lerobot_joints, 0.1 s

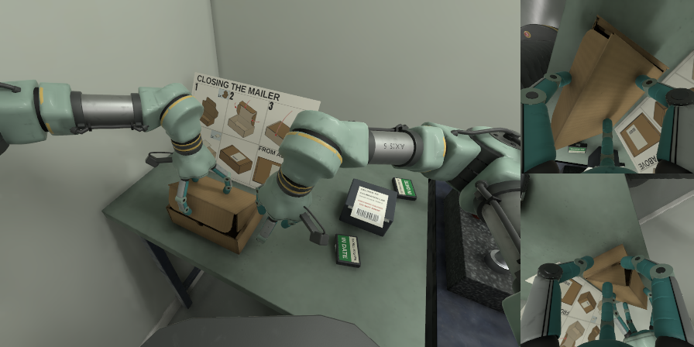R joints 83 26 -78 128 -137 111 152, 403 -30 150, 17 21 -96, -4 98 20, 46, tips 0 -31 147, 27 16 146, -27 16 146. L joints 101 30 -109 98 -109 86 73, 527 133 113, 6 -3 -100, 85 53 3, 100, tips 0 54 147, 56 -32 146, -49 -28 147. Torso joints 434. Base. Camera 109 -2 574, 72 -2 -69, -2 -100 0
{"right_j1.pos": 83.5, "right_j2.pos": 26.4, "right_j3.pos": -77.8, "right_j4.pos": 127.5, "right_j5.pos": -136.7, "right_j6.pos": 110.7, "right_j7.pos": 151.9, "right_grip.pos": 33, "right_thumb_x.pos": 0.0, "right_thumb_y.pos": -31.1, "right_thumb_z.pos": 146.6, "right_index_x.pos": 26.5, "right_index_y.pos": 15.9, "right_index_z.pos": 146.3, "right_middle_x.pos": -27.0, "right_middle_y.pos": 15.9, "right_middle_z.pos": 146.5, "left_j1.pos": 101.3, "left_j2.pos": 29.9, "left_j3.pos": -108.7, "left_j4.pos": 97.5, "left_j5.pos": -109.5, "left_j6.pos": 86.3, "left_j7.pos": 72.7, "left_grip.pos": 71, "left_thumb_x.pos": 0.0, "left_thumb_y.pos": 54.1, "left_thumb_z.pos": 146.8, "left_index_x.pos": 55.8, "left_index_y.pos": -32.0, "left_index_z.pos": 146.1, "left_middle_x.pos": -48.8, "left_middle_y.pos": -27.7, "left_middle_z.pos": 146.8, "t1.pos": 434.1, "forward.pos": 0.0, "left.pos": 0.0, "turn_left.pos": 0.0}

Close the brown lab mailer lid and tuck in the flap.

{"right_j1.pos": 83.4, "right_j2.pos": 26.4, "right_j3.pos": -77.8, "right_j4.pos": 127.4, "right_j5.pos": -136.7, "right_j6.pos": 110.6, "right_j7.pos": 151.8, "right_grip.pos": 32, "right_thumb_x.pos": 0.0, "right_thumb_y.pos": -30.6, "right_thumb_z.pos": 146.5, "right_index_x.pos": 26.4, "right_index_y.pos": 16.0, "right_index_z.pos": 146.0, "right_middle_x.pos": -26.7, "right_middle_y.pos": 16.1, "right_middle_z.pos": 146.8, "left_j1.pos": 99.8, "left_j2.pos": 31.6, "left_j3.pos": -108.2, "left_j4.pos": 100.6, "left_j5.pos": -112.9, "left_j6.pos": 82.8, "left_j7.pos": 76.7, "left_grip.pos": 60, "left_thumb_x.pos": 0.0, "left_thumb_y.pos": 52.0, "left_thumb_z.pos": 146.9, "left_index_x.pos": 54.2, "left_index_y.pos": -31.6, "left_index_z.pos": 147.1, "left_middle_x.pos": -44.9, "left_middle_y.pos": -25.8, "left_middle_z.pos": 146.8, "t1.pos": 434.0, "forward.pos": 0.1, "left.pos": 0.1, "turn_left.pos": 0.0}
